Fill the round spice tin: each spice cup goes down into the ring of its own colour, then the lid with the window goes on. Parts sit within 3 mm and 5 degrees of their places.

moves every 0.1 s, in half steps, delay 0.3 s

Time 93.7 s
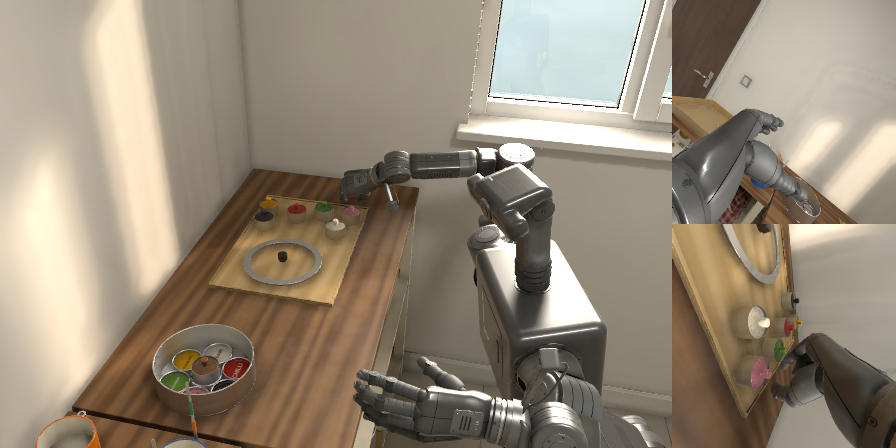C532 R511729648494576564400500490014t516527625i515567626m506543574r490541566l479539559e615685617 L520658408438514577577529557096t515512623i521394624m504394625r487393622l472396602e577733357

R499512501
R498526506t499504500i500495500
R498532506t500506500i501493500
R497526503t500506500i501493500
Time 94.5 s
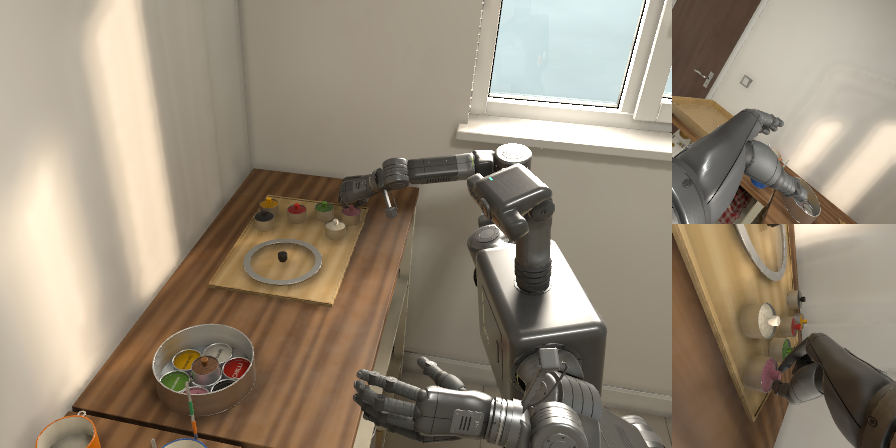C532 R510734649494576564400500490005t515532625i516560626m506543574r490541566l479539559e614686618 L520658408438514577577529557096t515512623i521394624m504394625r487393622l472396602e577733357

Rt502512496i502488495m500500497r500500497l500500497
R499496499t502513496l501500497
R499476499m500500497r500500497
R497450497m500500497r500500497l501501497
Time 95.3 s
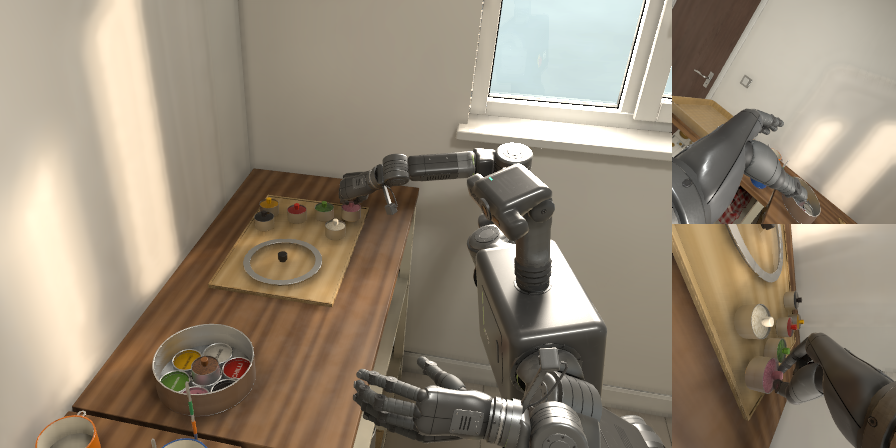C532 R510729649494576564400500490003t515533624i516558626m506544570r490541561l479539555e614685618 L520658408438514577577529557096t515512623i521394624m504394625r487393622l472396602e577733357

R453476399500466500500m500500497r500501497l500501498e471516512
R451490395500466500500
R448496393500466500500
R450500394500468500500m500501498r499501499l500501499
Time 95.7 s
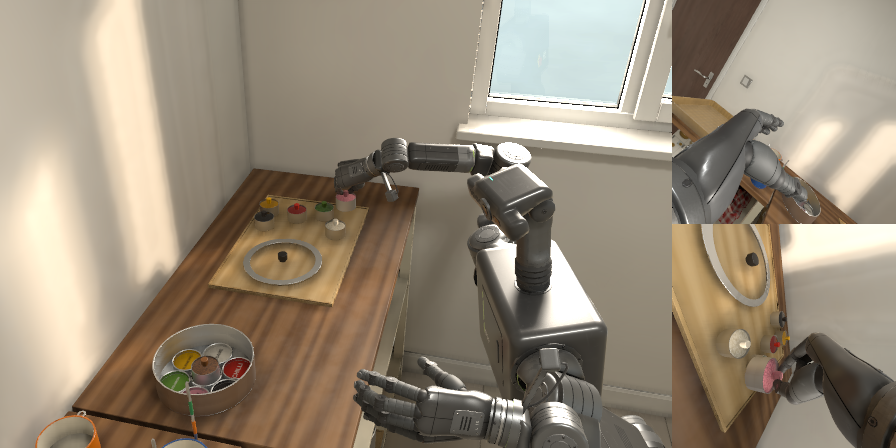C532 R505716637486576563402500479003t515533624i516558626m506544567r490540558l479540553e612685619 L520658408438514577577529557096t515512623i521394624m504394625r487393622l472396602e577733357

R448500393500468500500
R450500394500468500500
R450498394499466499500
R448498393499466499500
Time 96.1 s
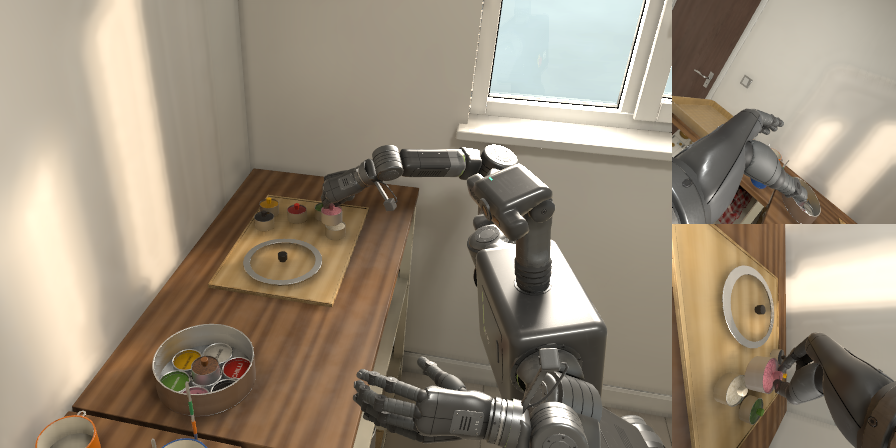C532 R495716616473576559409500458003t515533624i516558626m506545564r490542557l479541551e604688621 L520658408438514577577529557096t515512623i521394624m504394625r487393622l472396602e577733357

R448498393500466500500
R450500394500468500500
R451498392499466501500
R451498395499466501500
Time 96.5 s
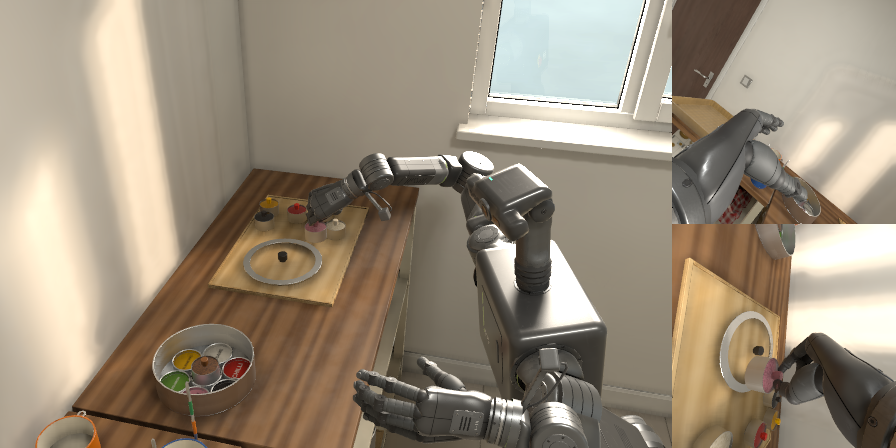C532 R485716596461577551421501439004t515533624i516558626m506545564r490542556l478541551e589694623 L520658408438514577577529557096t515512623i521394624m504394625r487393622l472396602e577733357

R450498394499466501500e401534476
R449498395500468500500
R449498395500468500500
R450498394500466500500
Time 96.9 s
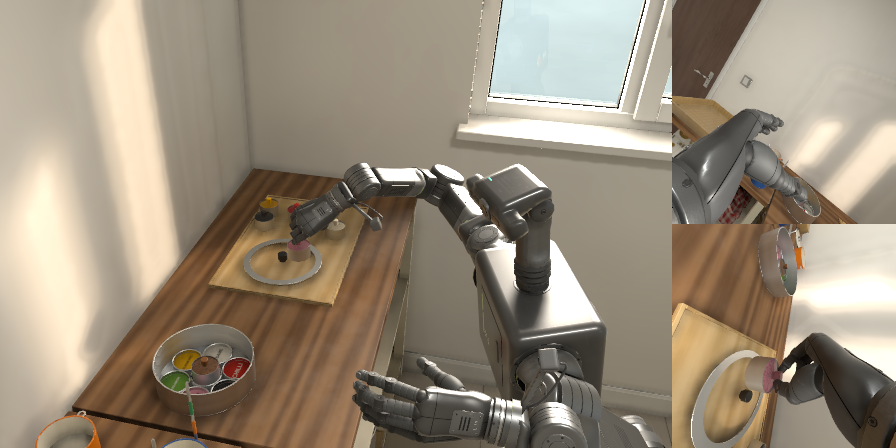C532 R475716574450577541437500423004t515533624i516558626m506545563r490542556l478541551e571703622 L520658407438514577577529557096t515512623i521394624m504394625r487393622l472396602e577733357

R451498395499466501500
R451496395499466501500
R450498397499468501500t503512496m500500499r500501499
R450498397500468500500
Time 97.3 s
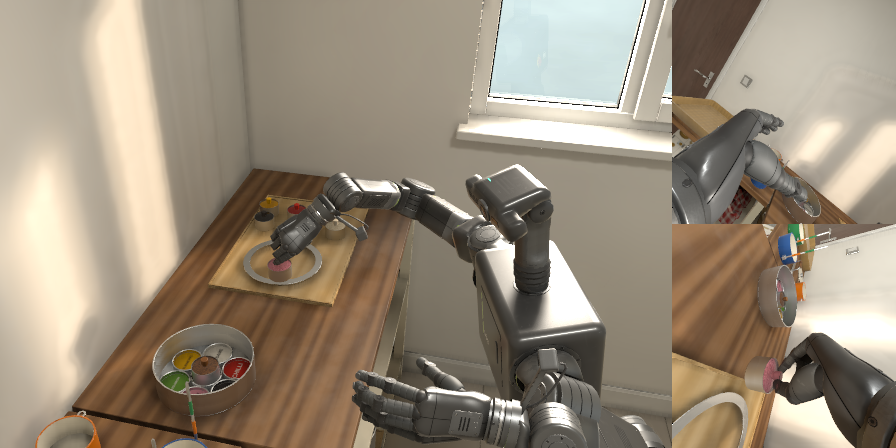C532 R465716554443577529455500411004t515533624i516558626m506545563r490542556l478541551e551708615 L520658407438514577577529557096t515512623i521394624m504394625r487393622l472396602e577733356

R451498395500468500500
R451496395499466501500e429500429
R450496397499466501500e435496426
R450498399499468501500
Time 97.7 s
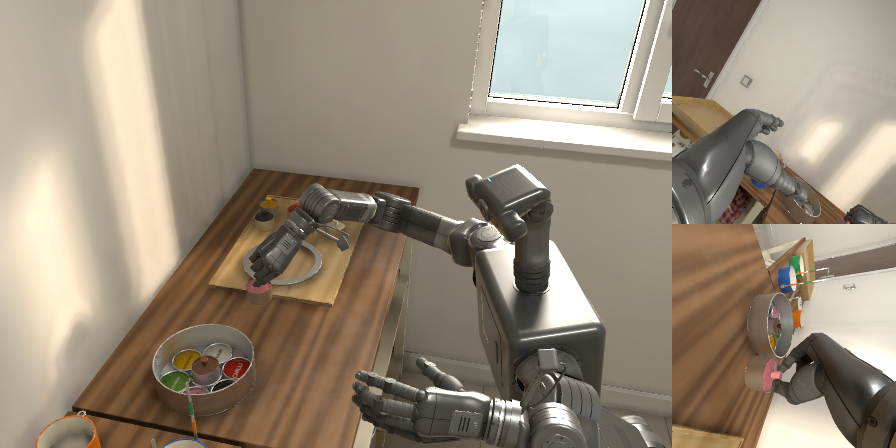C532 R455716533438577516475500403004t517533624i516558626m506545563r490543556l478542551e535712603 L520658407438514577577529557096t515512623i521394624m504394625r487393622l472396602e577733356

R450498397499468501500t500511497
R452498398499468501500
R450496397500468503500
R450500399501470501500
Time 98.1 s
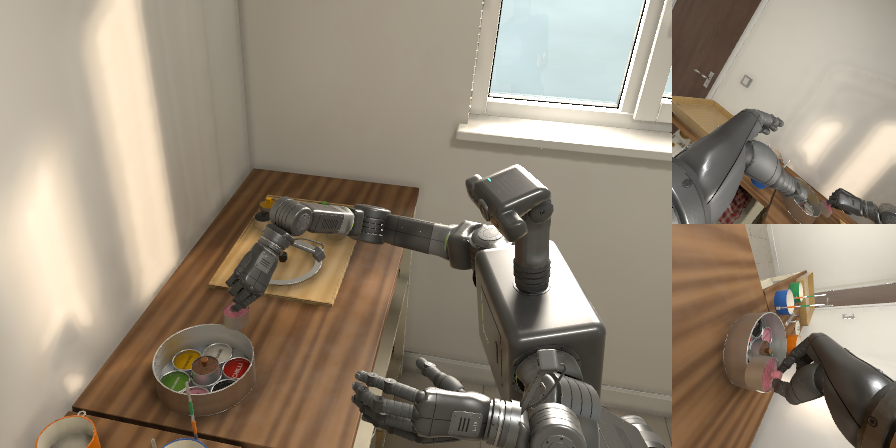C532 R444716512436577502497500400004t517533624i516558626m506545563r490543556l478542551e521711588 L520658407438514577577529557096t515512623i521394624m504394625r487393622l472396602e577733356

R452504398499474501500
R453510402499478501500
R463510421
R473508446
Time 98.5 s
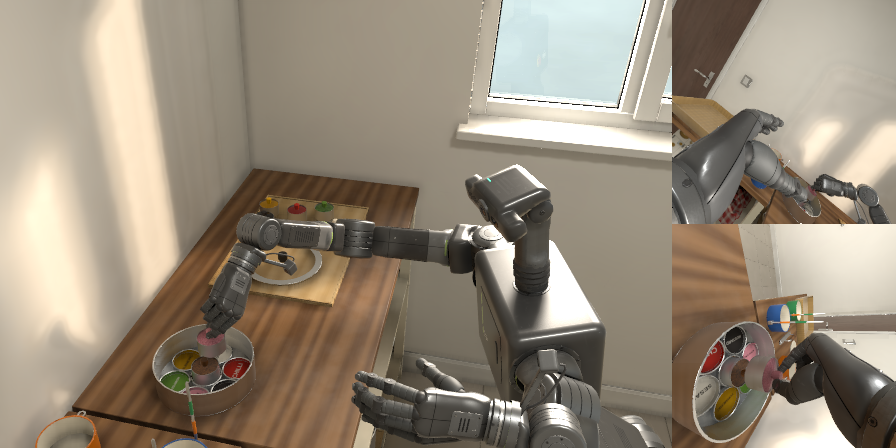C532 R434716491437577489518500402004t516533624i516558626m506545563r490543556l478542551e511710569 L520659407438514577577529557096t515512623i521394624m504394625r487393622l472396602e577733356

R487504475
R497500495500500500500
hold
hold
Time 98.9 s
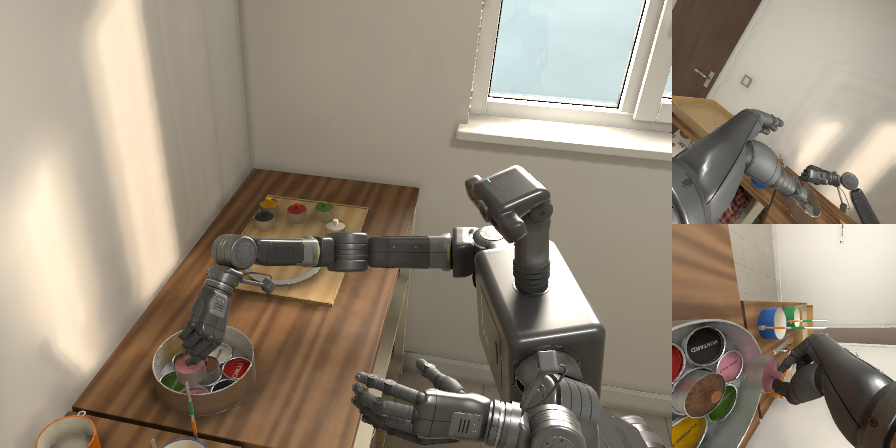C532 R427719476438577484526500403004t516533624i516558626m506545563r490543556l478542551e507707551 L520659407438514577577529557096t515512623i521394624m504394625r487393622l472396602e577733356

hold
hold
hold
R504496504
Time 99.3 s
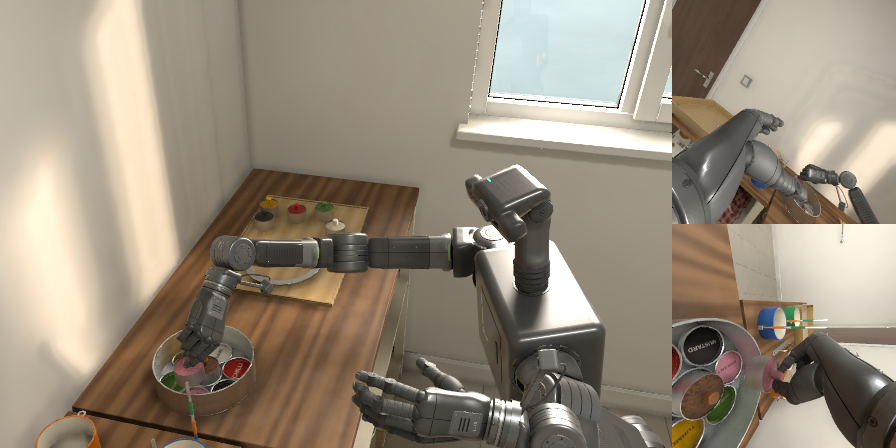C532 R427719476438577484526500403004t516533624i516558626m506545563r490543556l478542551e506706549 L520658407438514577577529557096t515512623i521394624m504394625r487393622l472396602e577733356

R506496505
R506496505
hold
hold
hold
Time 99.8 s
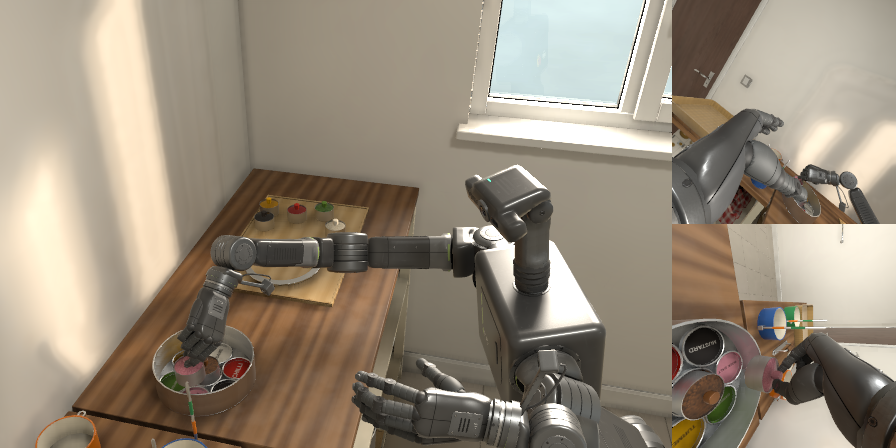C532 R428719476438577484526500403004t516533624i516558626m506545563r490543556l478542551e506706549 L520659407438514577577529557096t515512623i521394624m504394625r487393622l472396602e577733356

R501518501
R501540501500500503500
R501562501e506534511
R500566500500500503500
R501552501500500503500
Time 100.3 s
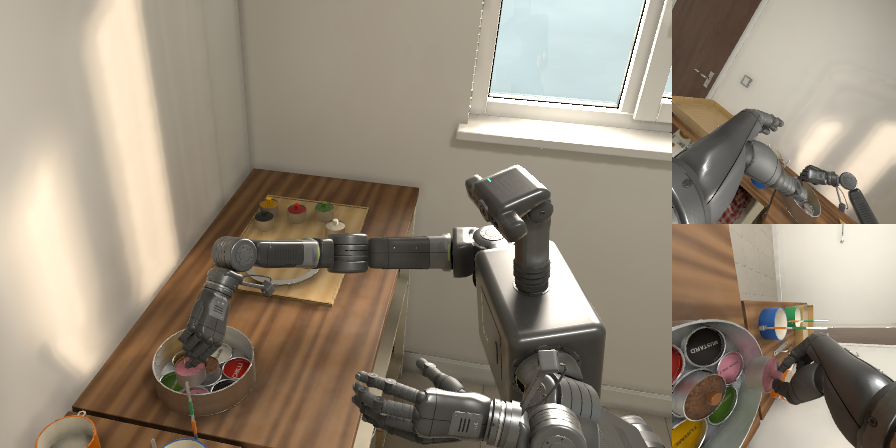C532 R428721476438577484526500403004t516533624i516558626m506545563r490543556l478542551e507707550 L520658407438514577577529557096t515512623i521394624m504394625r487393622l472396602e577733356

R501534501
R501520501
R501516501
R503510500
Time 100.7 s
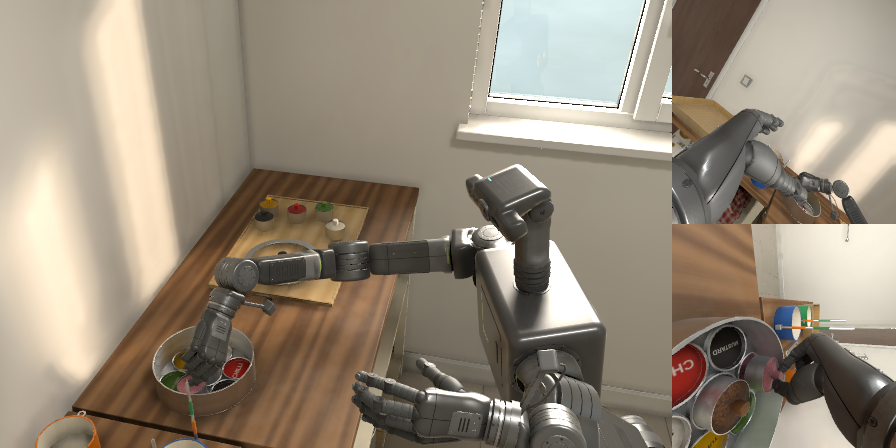C532 R427732476436576484526501403004t516533624i516558626m506545563r490543556l478542551e508714551 L520659407438514577577529557096t515512623i521394624m504394625r487393622l472396602e577733357

hold
R503498503
hold
hold
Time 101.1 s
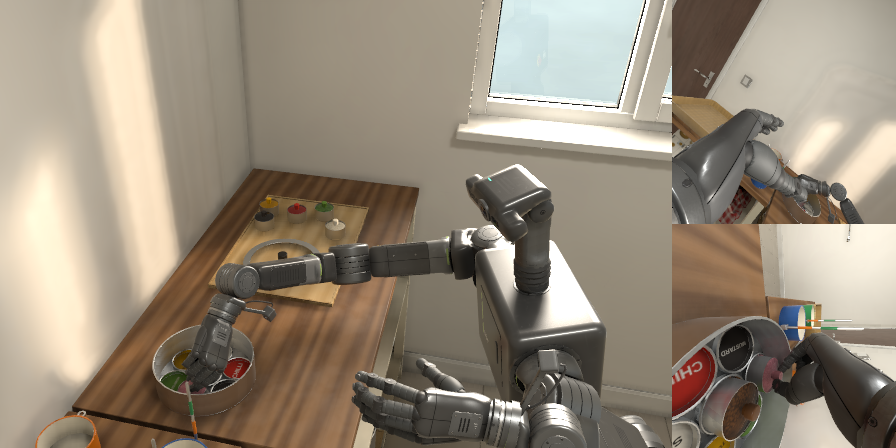C532 R427736476436575484526501403004t516533624i516558626m506545563r490543556l478542551e508716552 L520659407438514577577529557096t515512623i521394624m504394625r487393622l472396602e577733357

Rt500506498i500494498
R501500501t501500500i500500501
Rt500499500i500501500
Rt500498500i500501500
R501496501t500498500i500502499
R501490501t500497500i500503500
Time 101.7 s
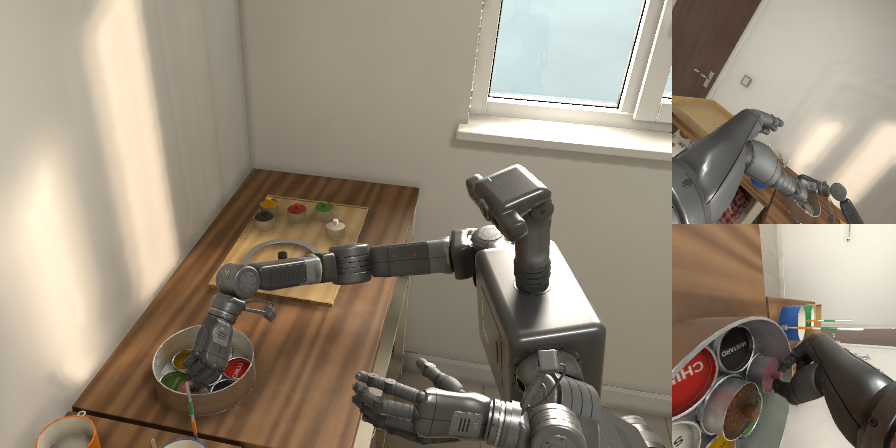C532 R427736476436575484526501403005t516533624i516559626m506545563r490543556l478542551e508716552 L520659407438514577577529557096t515512623i521394624m504394625r487393622l472396602e577733357

R503466503t500496500i499506499m500499504r500499504l500500502
R503444505t499498500i499503500l500499503
R506424514500502500500t499498500i499504500m500499508r500498507l501498506
R513422528500508500500m500500505l501498505
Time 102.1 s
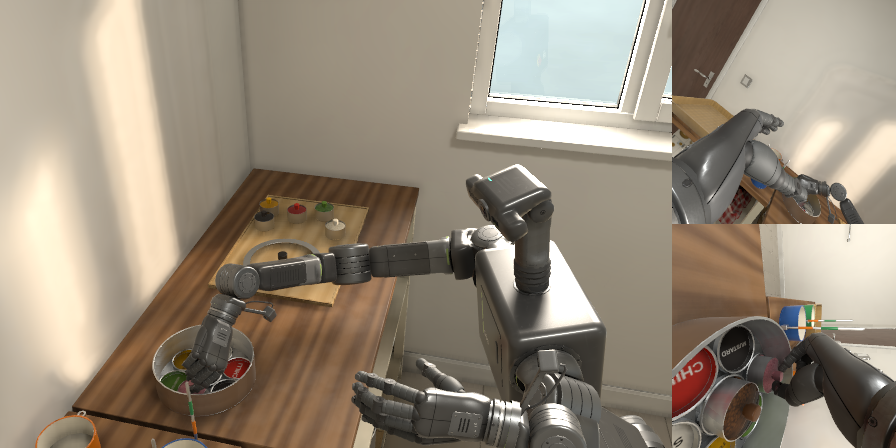C532 R427736476436575484526501403008t516530624i516561626m506545563r490543556l478542551e508716552 L520659407438514577577529557096t515512623i521394624m504394625r487393622l472396602e577733357

R523442561500518500500t500499500r500500504l500500503
R535472593500526500500m500500502r500500502l500500502e523502598
R543494614500532500500m500500502r500500502l500500502e535514617
R545500618499532501500m500500502e543514614
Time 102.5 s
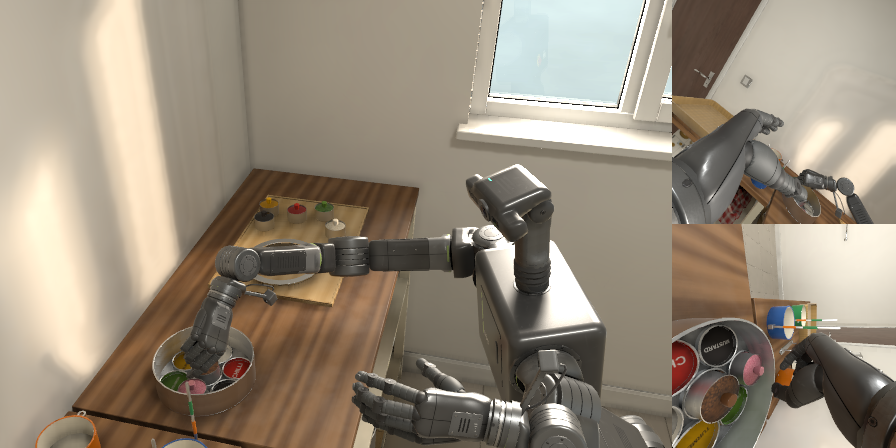C532 R428723478436575485524501403013t515527624i515567626m506543570r490541562l479539556e507710553 L520659407438514577577529557096t515512623i521394624m504394625r487393622l472396602e577733357

R545500615500532500500m500500502r500500502
R545500615500532500500m500500502
R545500615500534500500m500500502
R545500618500534500500
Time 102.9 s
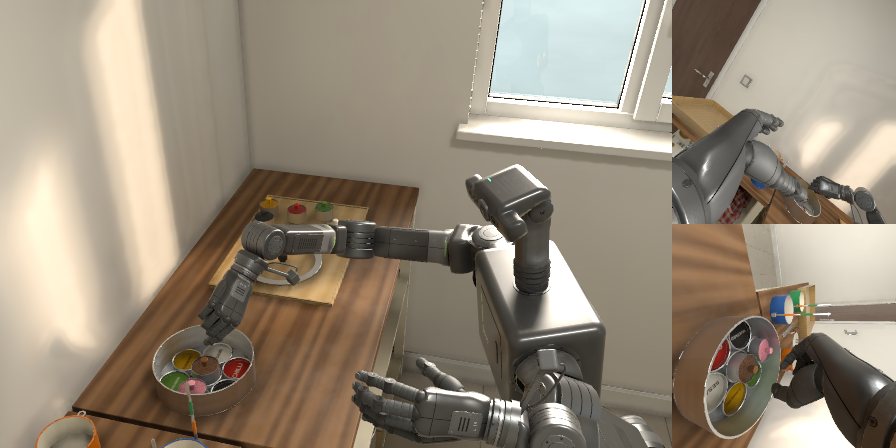C532 R435720498434575498505501400014t515527624i515567626m506544572r490541565l479539559e513712573 L520658407438514577577529557096t515512623i521394624m504394625r487393622l472396602e577733357

R544498616500534500500
R545498618500532500500
R542500615500532500500
R542500615501532499500
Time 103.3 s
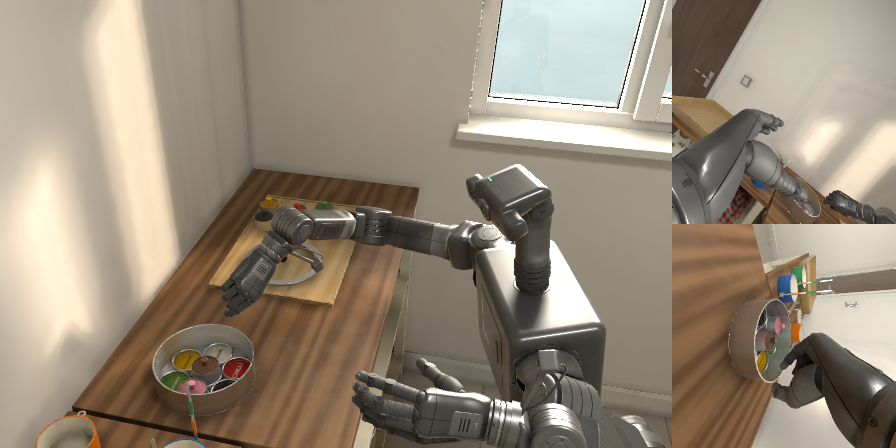C532 R443720520434575512483501402014t515527624i515567626m507543574r490541566l479539559e524713591 L520658407438514577577529557096t515512623i521394624m504394625r487393622l472396602e577733357

R544500616501534499500
R544498616500534500500e581478559
R544498616500534500500
R542498615500532500500
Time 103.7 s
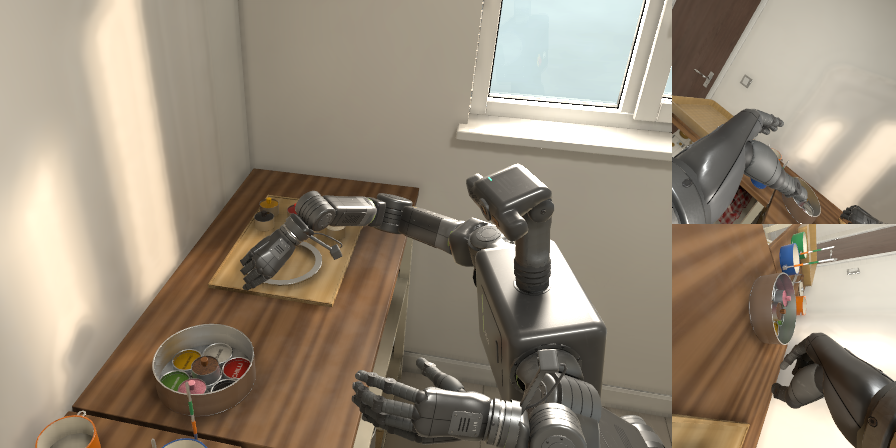C532 R452721543439575526462501408014t515527624i515567626m507543574r490541566l479539559e538713605 L520658407438514577577529557096t515512623i521394624m504394625r487393622l472396602e577733357

R542498615500532500500
R541500617500534500500
R541500617500534500500
R541500617500534500500
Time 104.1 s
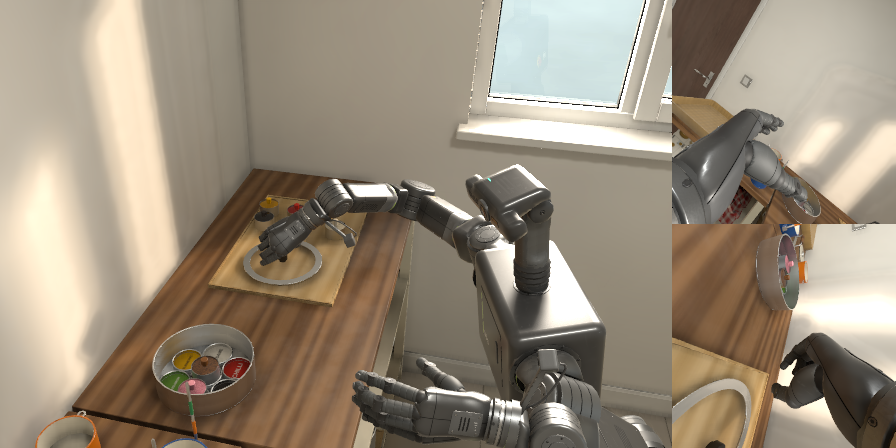C532 R459721564445575538444501417014t515527624i515567626m507543574r490541566l479539559e554709616 L520658407438514577577529557096t515512623i521394624m504394625r487393622l472396602e577733356

R542500615500532500500
R542498615500532500500
R541498617500534500500
R539500615501534499500
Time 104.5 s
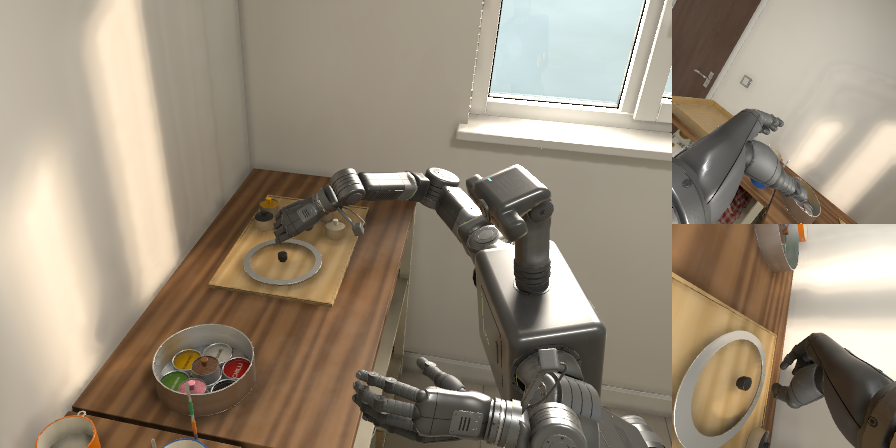C532 R467721587454575548427500431014t515527624i515567626m507543574r490541566l479539559e570703622 L520658407438514577577529557096t515512623i521394624m504394625r487393622l472396602e577733356

R541500617501534499500
R539500615500532500500
R539502615500532500500
R539506615501530501500e538482496
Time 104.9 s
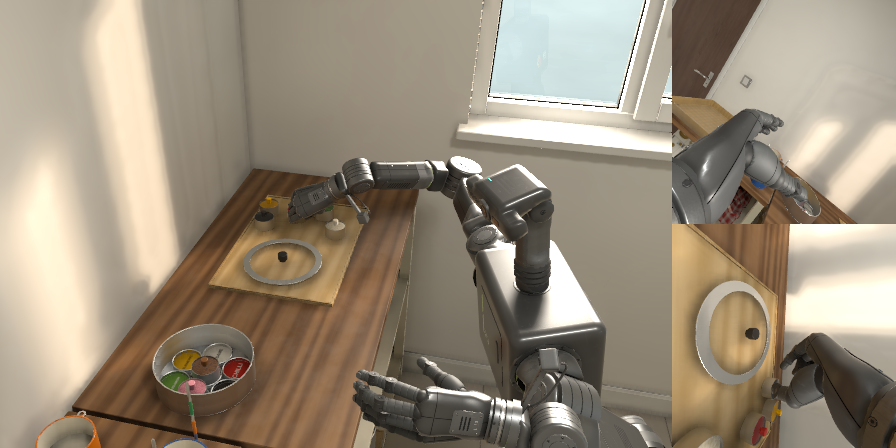C532 R476721613468575558412500452014t515527624i515567626m507543574r490541566l479539559e584697623 L520658407438514577577529557096t515512623i521394624m504394625r487393622l472396602e577733356

R539516612501528501500e532488497
R537526605500522500500
R531532586500514500500
R522530557
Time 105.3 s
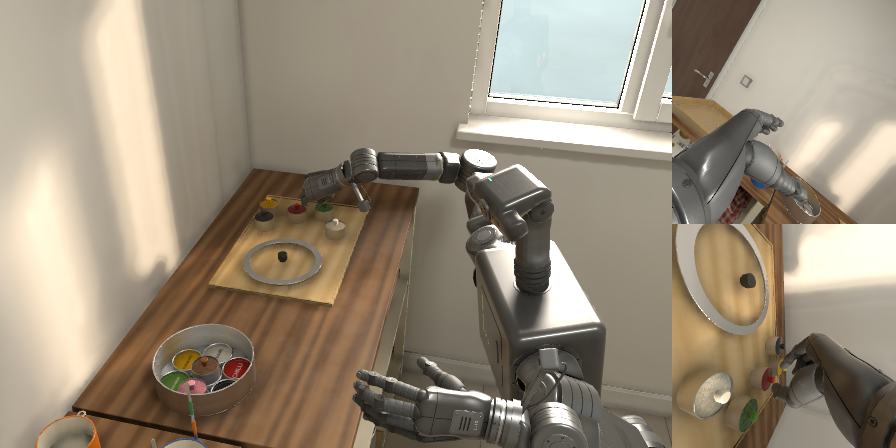C532 R485722636481575564404500471014t515527624i515567626m507543574r490541566l479539559e593692623 L520658408438514577577529557096t515512623i521394624m504394625r487393622l472396602e577733356

R510518528
hold
hold
hold
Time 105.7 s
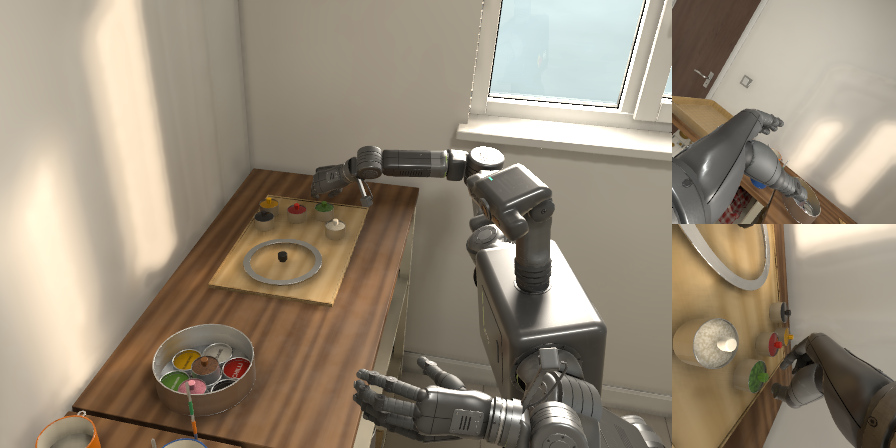C532 R491728653487575565402500482014t515527624i515567626m507543574r490541566l479539559e598690622 L520658408438514577577529557096t515512623i521394624m504394625r487393622l472396602e577733357

hold
hold
R498498496
R497498495
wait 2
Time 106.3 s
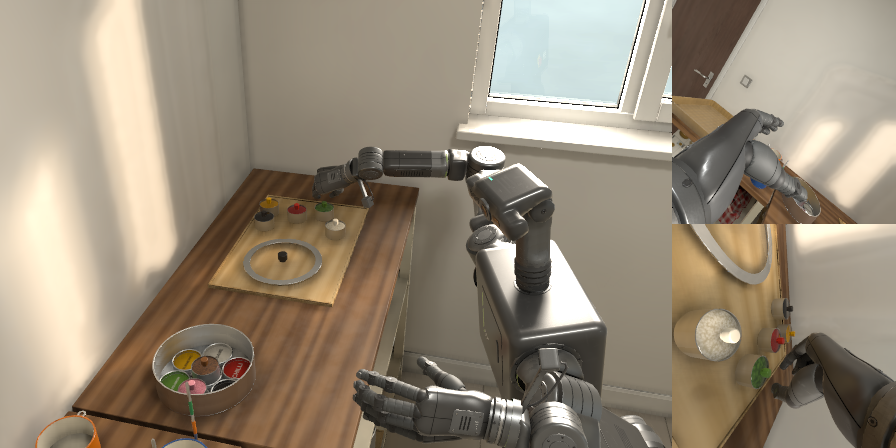C532 R491729654487575565402500481014t515527624i515567626m507543574r490541566l479539559e598690622 L520658408438514577577529557096t515512623i521394624m504394625r487393622l472396602e577733357

hold
R497512503501502499500
R496526504t500503500i500495499
R496534504t500505500i500493499 L499500499
R497528503
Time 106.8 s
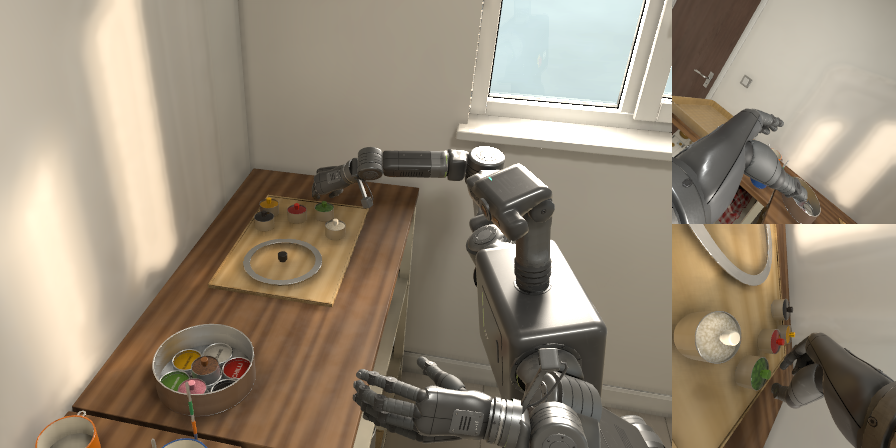C532 R491729654487575565402500481014t515527624i515567626m507543574r490541566l479539559e598690622 L520658408438514577577529557096t515512623i521394624m504394625r487393622l472396602e577733357

R500516500t500504500i501495500
Rt500504500i500496500
Rt500504500i500496500
Rt500503499i500497499
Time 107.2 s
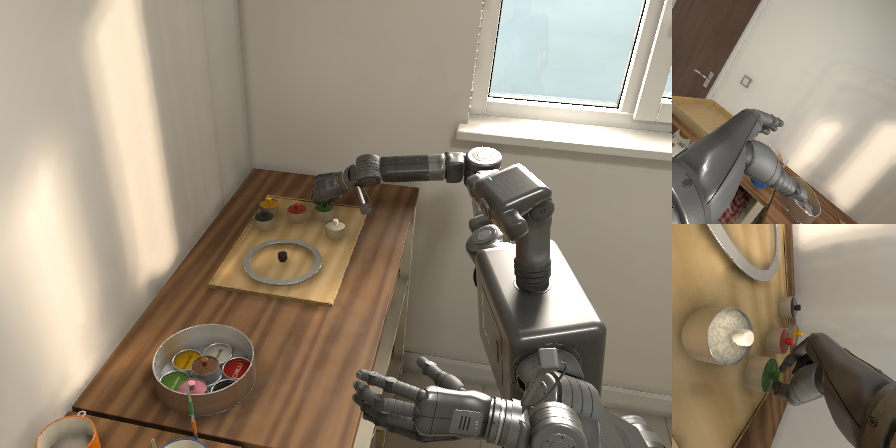C532 R490735655488574566402500482006t515531624i515561625m507543574r490541566l479539559e597690623 L520658408438514577577529557096t515512623i521394624m504394625r487393622l472396602e577733357

Rt501507498i501493498m500500498r500500498l500500499
R499494499t501511496i502490496m500500497r500500497l501500497
R499474499
R497448497t501512496i502489496m500500497r500500497
R494420486t501511497m500500497r500500497l501500498
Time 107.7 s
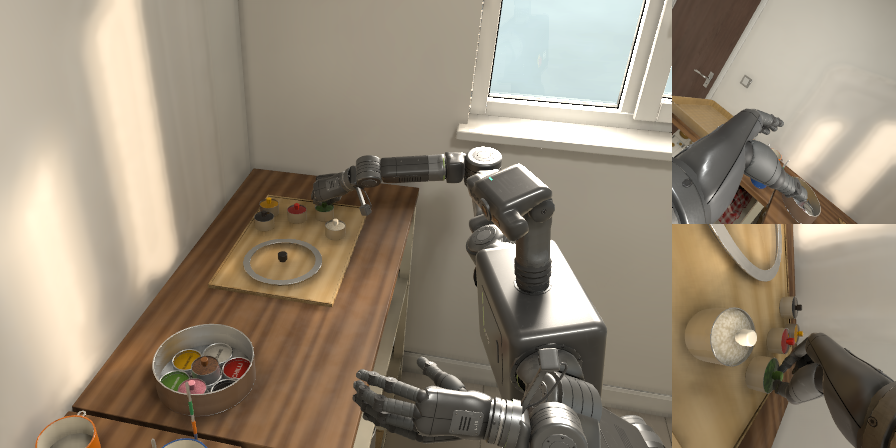C532 R491735655488574566402500482004t515532624i516559625m507544574r490541566l478539559e597690623 L520658408438514577577529557096t515512623i521394624m504394625r487393622l472396602e577733357

R487406470500498500500m500500497l500500498
R474422439500488500500m500500497r500500497l500500498
R464450414500480500500m500500497l500500498
R456480396500476500500
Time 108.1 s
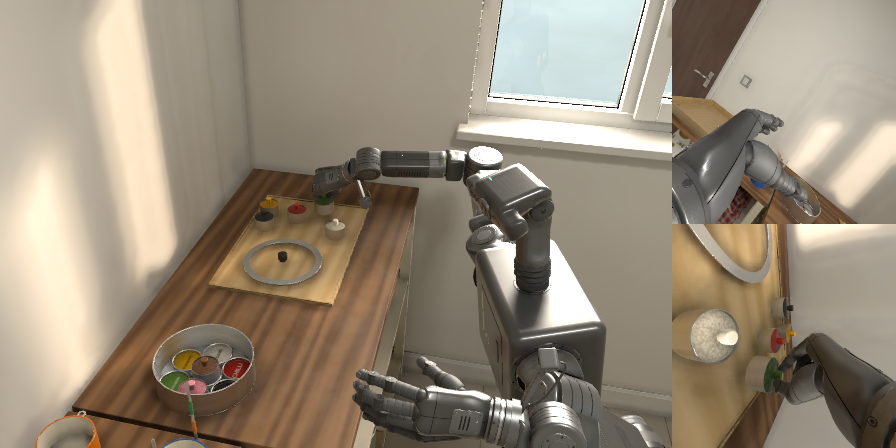C532 R490727654488574566402500482003t515534624i516559625m507544570r490541562l479539556e596690623 L520658408438514577577529557096t515512623i521394624m504394625r487393622l472396602e577733357

R453492391500476500500m500500497r500501497l500501498
R450498388500476500500
R451498390500478500500
R451498390500478500500m500501498r500501499l500501499
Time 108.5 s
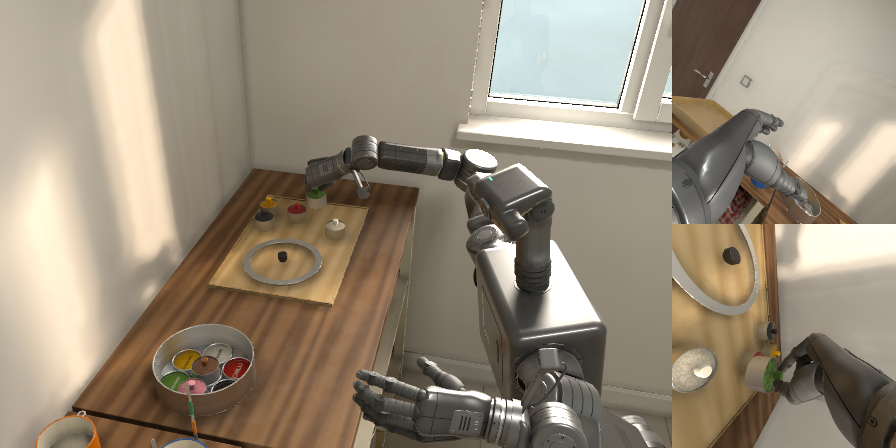C532 R484716640481574564404500472003t515534624i516559625m507544567r490540559l479540553e591693623 L520658408438514577577529557096t515512623i521394624m504394625r487393622l472396602e577733357

R452498388500476500500
R452498388500476500500
R452498388500476500500r499501499e421530483
R451498390500476500500
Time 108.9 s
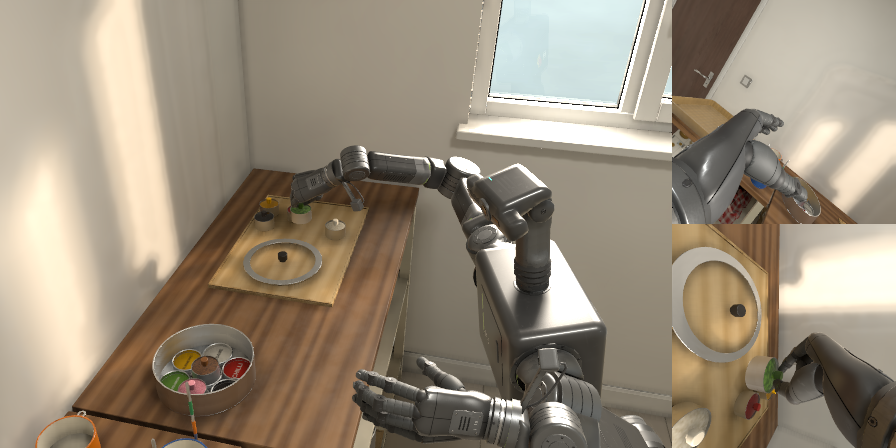C532 R474716618472574561409500458003t515534624i516559625m507544564r490541557l478541552e580699623 L520658408438514577577529557096t515512623i521394624m504394625r487393622l472396602e577733357

R451496390500476500500
R451498390500476500500
R451498390499478501500
R453498391499478501500
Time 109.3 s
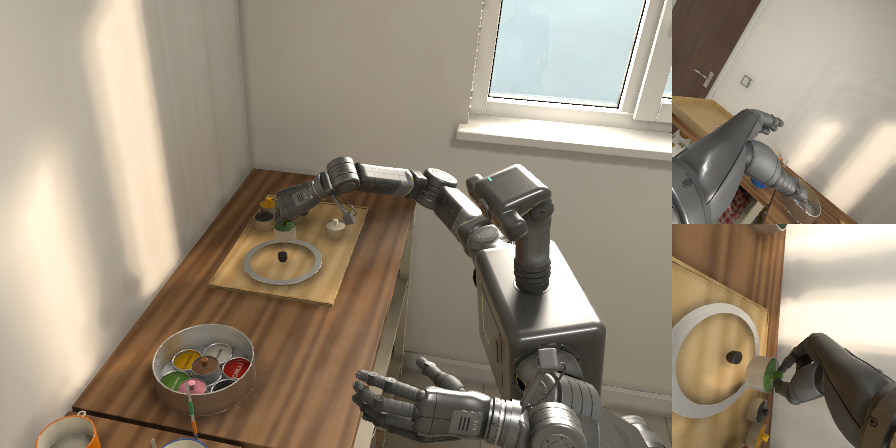C532 R464716596463574556417501444003t515534624i516559625m507545563r490543556l478541551e564705620 L520658408438514577577529557096t515512623i521394624m504394625r487393622l472396602e577733357

R453498391500476500500
R453498391500476500500
R453498391500476500500
R453498391499476501500e431502442
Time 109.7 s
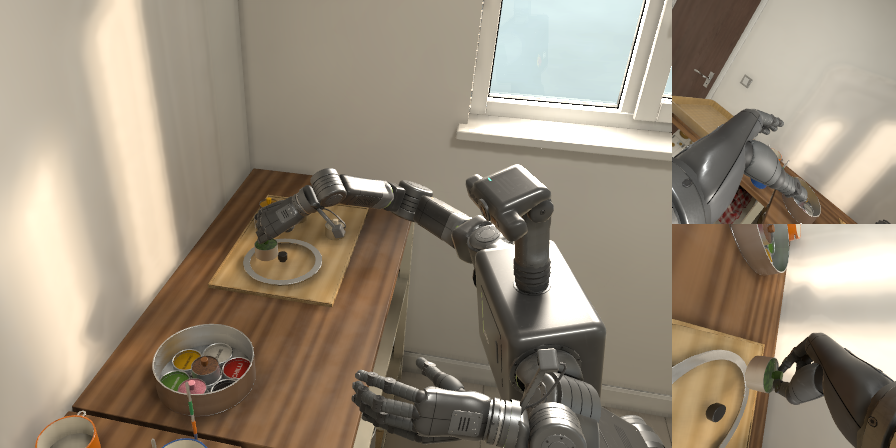C532 R455716575455575549427500432003t515534624i516559625m507545563r490543556l478541551e548710613 L520658407438514577577529557096t515512623i521394624m504394625r487393622l472396602e577733357

R454496392499476501500
R454496392499476501500
R454498392500478500500
R453498391501478501500
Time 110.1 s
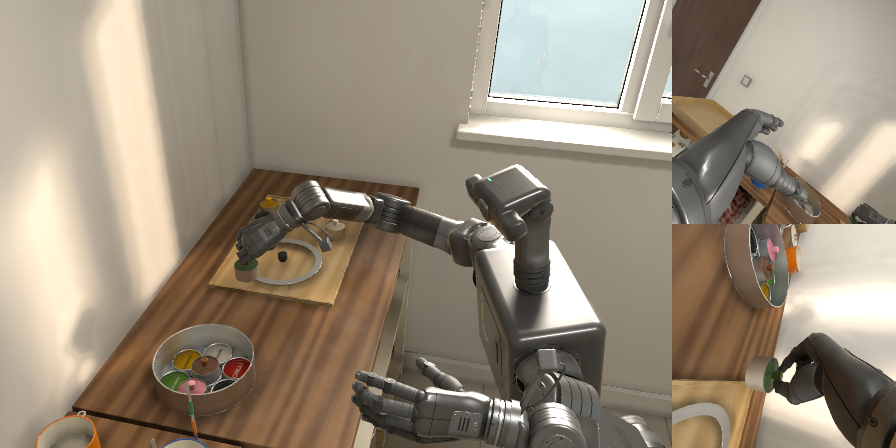C532 R445716553448575541439501421003t515534624i516559625m507545563r490543556l478541551e533712601 L520658407438514577577529557096t515512623i521394624m504394625r487393622l472396602e577733357

R454496392500476503500
R454496392499476501500
R453496394499476501500
R453498394499478501500
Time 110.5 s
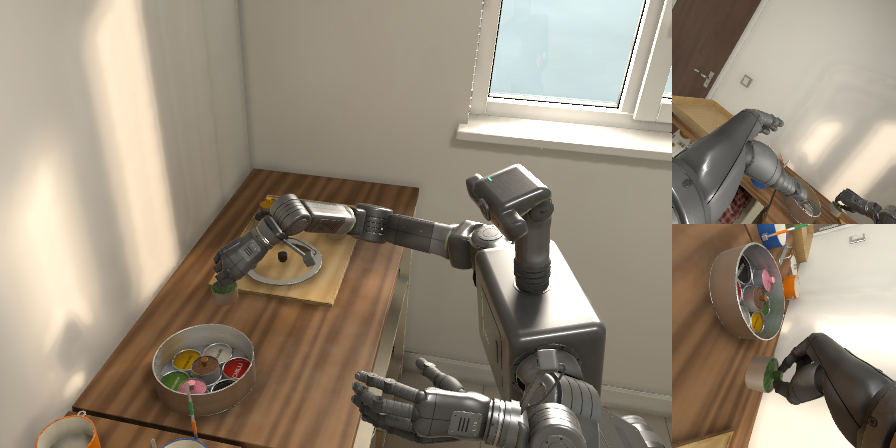C532 R436716534443575534450501414003t515534624i516559625m507545563r490543556l478541551e521712588 L520659407438514577577529557096t515512623i521394624m504394625r487393622l472396602e577733357

R453500394499478501500
R453504394499480501500
R456508399499484501500
R464510417
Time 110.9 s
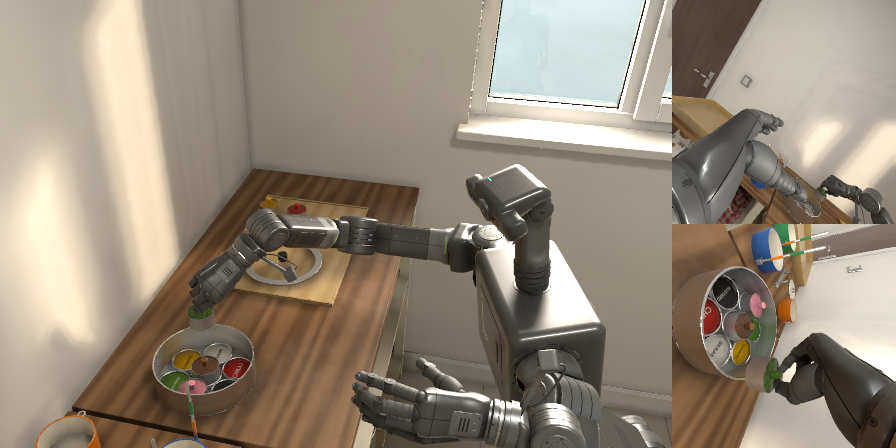C532 R425716510438575523465501406003t515534624i516559625m507545563r490543556l478541551e512710571 L520659407438514577577529557096t515512623i521394624m504394625r487393622l472396602e577733357

R475510443
R487506472
hold
hold
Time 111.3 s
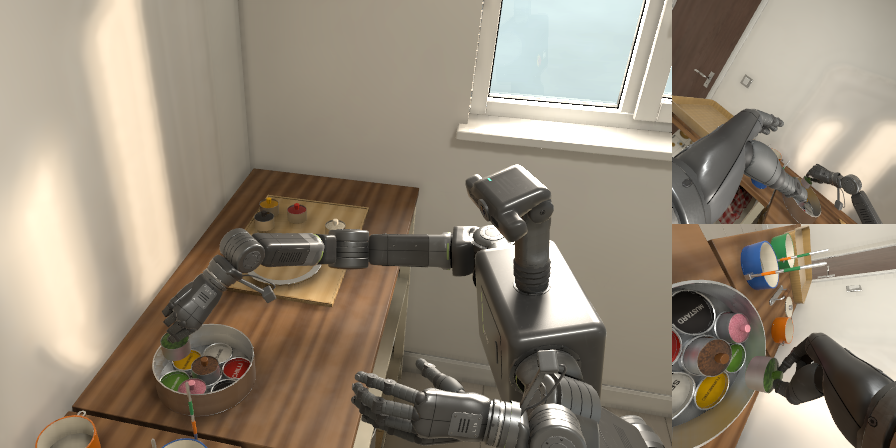C532 R417718490436575516476500403003t515534624i516559625m507545563r490543556l478541551e507707553 L520659407438514577577529557096t515512623i521394624m504394625r487393622l472396602e577733357

hold
hold
hold
hold
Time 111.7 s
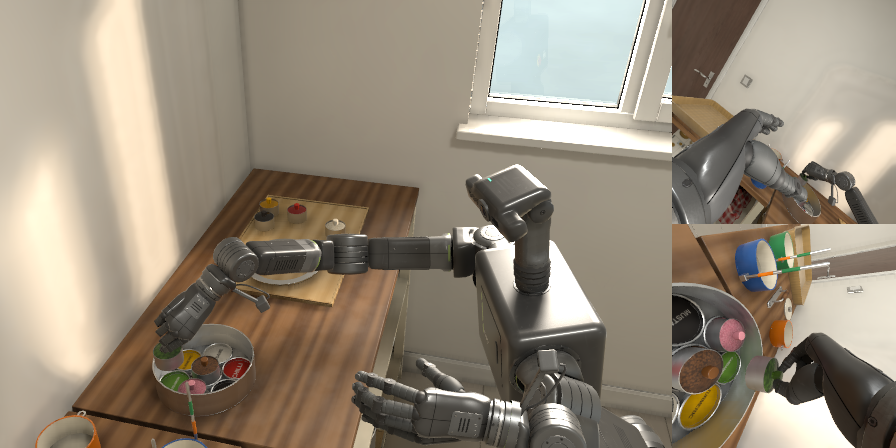C532 R415719486435574516476500403003t515534624i516559625m507545563r490543556l478541551e507707548 L520659407438514577577529557096t515512623i521394624m504394625r487393622l472396602e577733357

R506496505
hold
hold
hold
R501520501
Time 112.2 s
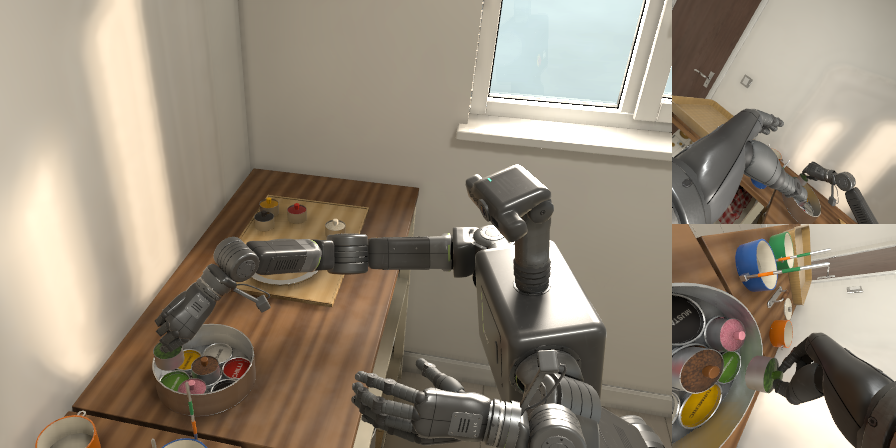C532 R415719486435574516476500403003t515534624i516559625m507545563r490543556l478541551e507707549 L520659407438514577577529557096t515512623i521394624m504394625r487393622l472396602e577733357

R501542501t502511497e503520508
R502564504
R502564504497500500500
R503552503
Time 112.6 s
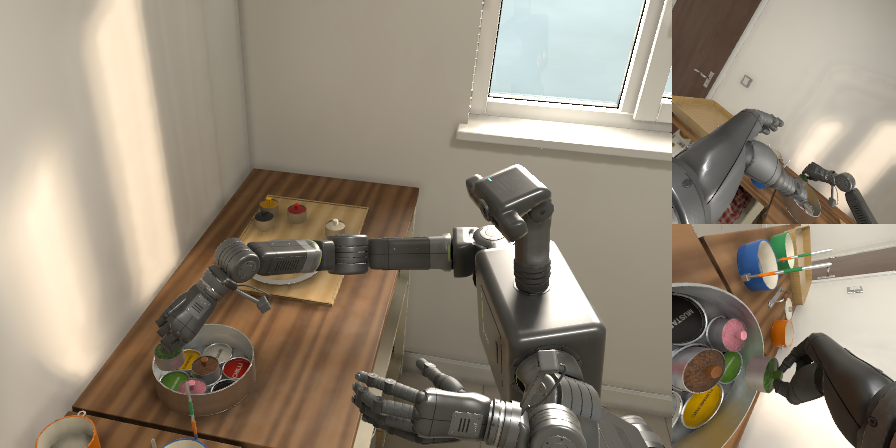C532 R415721486435574516476500403003t515534624i516559625m507545563r490543556l478541551e507707549 L520659407438514577577529557096t515512623i521394624m504394625r487393622l472396602e577733357

R503534503
R503520500
R501518501
hold
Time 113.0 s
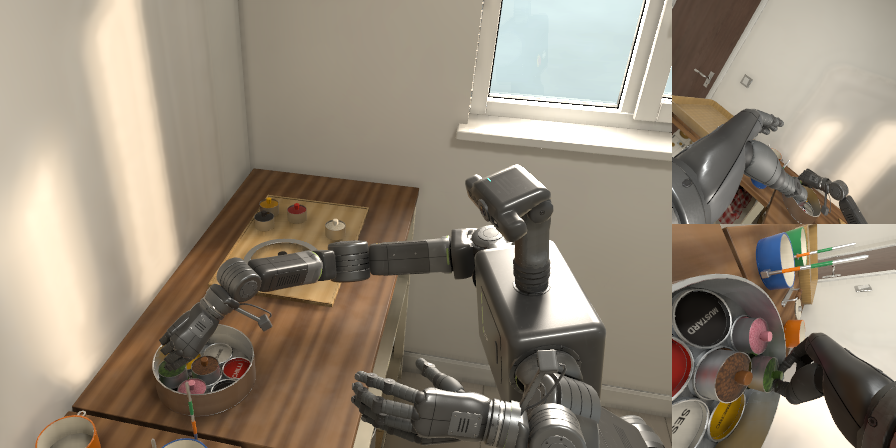C532 R415732487435575516475499403003t516534624i516559625m507545563r490543556l478541551e508714551 L520659407438514577577529557096t515512623i521394624m504394625r487393622l472396602e577733357

hold
R503498503
hold
hold
